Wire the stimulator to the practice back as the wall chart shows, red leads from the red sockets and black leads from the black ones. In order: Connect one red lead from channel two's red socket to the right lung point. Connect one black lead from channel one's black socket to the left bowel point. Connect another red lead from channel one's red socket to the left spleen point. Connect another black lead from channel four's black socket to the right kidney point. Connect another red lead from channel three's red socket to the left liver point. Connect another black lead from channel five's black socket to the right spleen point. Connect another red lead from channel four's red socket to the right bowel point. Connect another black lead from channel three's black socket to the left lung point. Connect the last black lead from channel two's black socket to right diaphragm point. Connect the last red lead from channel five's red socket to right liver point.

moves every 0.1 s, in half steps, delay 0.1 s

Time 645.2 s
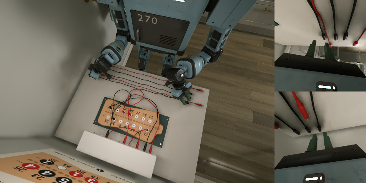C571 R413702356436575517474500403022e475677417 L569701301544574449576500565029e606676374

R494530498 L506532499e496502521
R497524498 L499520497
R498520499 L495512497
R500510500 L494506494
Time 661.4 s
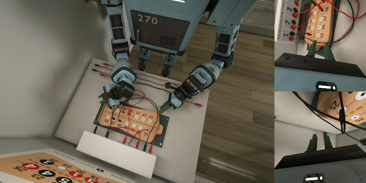C571 R439687310422562500517521404022e471672384 L532686287444567451529571564026e620670361

R480544611471538505500e494530597 L602542516474486445500
R484540616474532495500e497524603 L600540515482484443500
R489536619480526487500e500518607 L602536516489482440500
R492528619489522481500e512512603 L601530518497482438500
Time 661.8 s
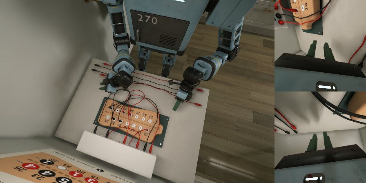C571 R435696335425565507492502400022e470677406 L554694291481574436553563557026e626668370

R495522611493518478500 L599526517504482438500
R498516584496512483500 L598520518513484439500
R500510555499508487500 L595514519518484440500e497498475
R500506526 L589510517523488443500
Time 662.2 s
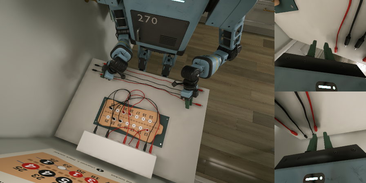C571 R435699354435575511482499402022e474677423 L575698295523578441568531567026e627667368

R500502507 L581506515524490449500
L559504512520494463500
L535500508513496477500
L517500504506496487500
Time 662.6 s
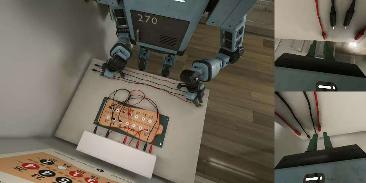C571 R435700355436576512482500402022e474677424 L589699298547575453569501572026e628667364

hold
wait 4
L500500500
L500498500
hold
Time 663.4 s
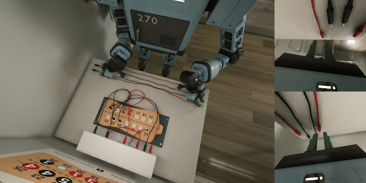C571 R435700355436576512482500402022e474677423 L589699298549574454568499573026e627667364

hold
hold
R494508498 L499510502
R488518500 L496520502501500503500
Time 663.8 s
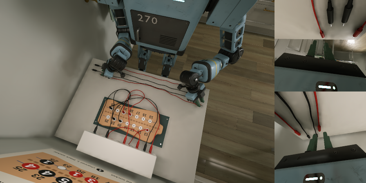C571 R434700355436576512482500402022e474677423 L589699298549574454568499573026e627667364

R487526498e506500502 L495528504
R487530498 L495530504
R492524497 L496528502
R495512497 L498520499
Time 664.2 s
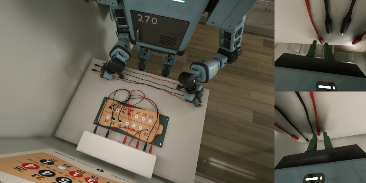C571 R432706355436576512482500402022e474677424 L588706299549575454568500573026e626668366

R498506496 L500512500
R499506497
R499508497
R500508500
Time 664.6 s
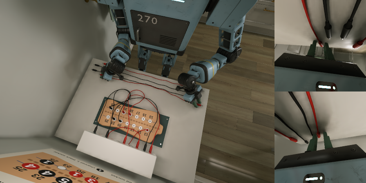C571 R432707354436576512482500402022e474677423 L588707298549574454568500573026e626668366

R500506500
L500502500
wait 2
L503500499
L506498499e509494494
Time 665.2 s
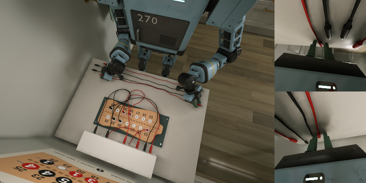C571 R432707354435575512482500402022e474677423 L588707299548575454568500573026e626668366

L507498497
L505500496
L502502497
L501502498
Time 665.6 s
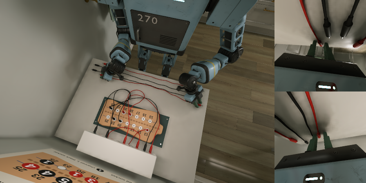C571 R432707354435575512482500402022e474677423 L589707298548575454568500573026e627667365

hold
hold
R500506500501500498478 L501502498500500500474
hold
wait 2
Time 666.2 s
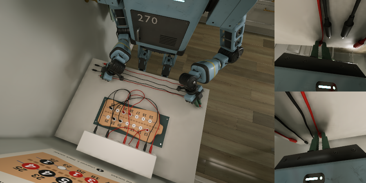C571 R432707354435576512482500402011e474677423 L589707298548575454569500573011e627667365

R501502503 L500498500
R499494502 L500492500
R498484492494502498500 L487480494493504503500
R497472472479504499500 L468470484483510508500
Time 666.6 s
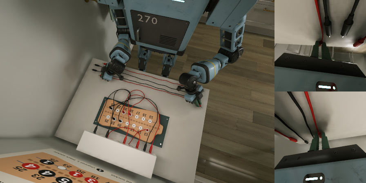C571 R431706353436576511481498402011e474677423 L588705298547574452569502572011e628667365

R495470449463504498500 L441470473471520515500
R492472428447504497500 L415470462463528521500
R494476417438504493500e502500497 L398470455456536524500e498500492
R498476415437500487500e499500502 L390468452455540525500e501498484
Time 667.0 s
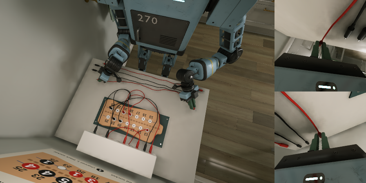C571 R430700339439578485477464410011e476677420 L571698290525563427580530553011e626667364

R504476417435498482500e501500503 L387468453459546526500e501496477
R512476419437496476500e501500506 L384466451465552525500e503492466
R518476421441494469500e499500504 L384466451471558522500e506486454
R523474424445492464500e496500499 L386464452479562517500e507478438
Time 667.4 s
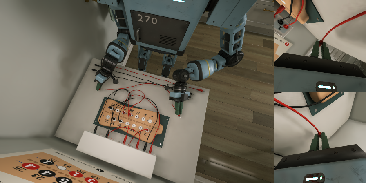C571 R432694321454572448469432434011e476677420 L546690279484541410584553510011e626666357

R528474428448492459500e491500496 L386466455490564512500e505470420
R533474431453490455500e484502492 L387466457500566507500e499460399
R535472435461490451500e479502481 L389466461506562499500e487448384
R535472439470490447500 L393470466510554492500e470440378
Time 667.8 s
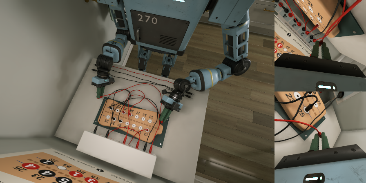C571 R439688305480561423447427456011e473678418 L521683270443537427576558470011e625658336

R533468442479490448500 L393472471510544485500e448434378
R533466442489492443500 L387474476510532473500e416436383
R529462440500494438500 L383476481509518461500e383444398
R525462443514498438500 L383480489504504450500e349454421
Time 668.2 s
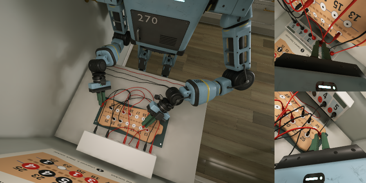C571 R446680292510555417423452459011e469677404 L496677265436553445577546455011e607646312

R519464448525500443500 L389482495500492445500e325456446
R512472455532502451500 L398482498497482443500e315454473
R506490466530504462500 L417486503495480449500e327454497
R504522479520504477500 L443490506495484463500
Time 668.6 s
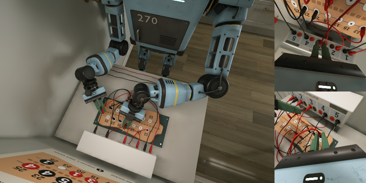C571 R449675282531564430411494454011e465671383 L474674264468573439593510464011e568636305

R504546491511502490500 L469490504497490479500
R504560498 L489498502499496490500
R500560500500502500500
R499546502
